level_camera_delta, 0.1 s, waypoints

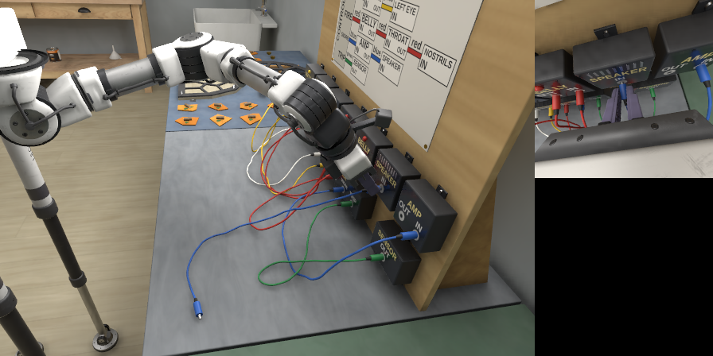R 217 395 539, 63 77 12, 19 0 -98, 11. Base. Camera 574, 3 58 81, 100 -5 0

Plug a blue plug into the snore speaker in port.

R513500503500499499489 B500500500
